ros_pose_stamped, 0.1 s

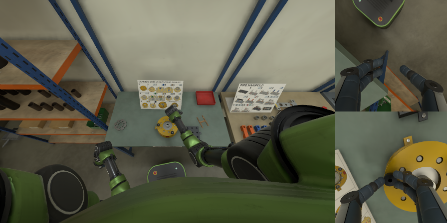R 546 -139 908, -2 0 -100, -93 36 2, 16, tips 0 -21 144, 12 12 146, -12 13 146. L 263 388 927, 0 0 -100, -57 82 0, 35, tips 0 27 146, 12 -25 147, -12 -25 147. Base. Head -11 60. Camera 99 -12 1828, 49 -9 -87, -19 -98 0
right_pose: {position: {x: 0.5460, y: -0.1388, z: 0.9084}, orientation: {x: 0.566, y: -0.824, z: -0.005, w: 0.009}}
right_gripper: {position: 0.0165}
right_thumb: {thumb_x: 0.0000, thumb_y: -0.0210, thumb_z: 0.1437}
right_index: {index_x: 0.0115, index_y: 0.0124, index_z: 0.1459}
right_middle: {middle_x: -0.0115, middle_y: 0.0127, middle_z: 0.1459}
left_pose: {position: {x: 0.2630, y: 0.3883, z: 0.9269}, orientation: {x: 0.298, y: -0.954, z: 0.000, w: 0.002}}
left_gripper: {position: 0.0346}
left_thumb: {thumb_x: 0.0000, thumb_y: 0.0265, thumb_z: 0.1455}
left_index: {index_x: 0.0115, index_y: -0.0252, index_z: 0.1466}
left_middle: {middle_x: -0.0115, middle_y: -0.0252, middle_z: 0.1467}
base: {forward: 0.0000, left: 0.0000, turn_left: 0.000}
head: {pan: -0.186, tilt: 1.050}

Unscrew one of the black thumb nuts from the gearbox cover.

right_pose: {position: {x: 0.5472, y: -0.1392, z: 0.9106}, orientation: {x: 0.691, y: -0.722, z: 0.000, w: 0.001}}
right_gripper: {position: 0.0043}
right_thumb: {thumb_x: 0.0000, thumb_y: -0.0220, thumb_z: 0.1437}
right_index: {index_x: 0.0115, index_y: 0.0124, index_z: 0.1470}
right_middle: {middle_x: -0.0115, middle_y: 0.0126, middle_z: 0.1469}
left_pose: {position: {x: 0.2628, y: 0.3884, z: 0.9269}, orientation: {x: 0.298, y: -0.954, z: 0.000, w: 0.001}}
left_gripper: {position: 0.0344}
left_thumb: {thumb_x: 0.0000, thumb_y: 0.0267, thumb_z: 0.1459}
left_index: {index_x: 0.0115, index_y: -0.0255, index_z: 0.1467}
left_middle: {middle_x: -0.0115, middle_y: -0.0255, middle_z: 0.1467}
base: {forward: -0.0002, left: 0.0000, turn_left: 0.000}
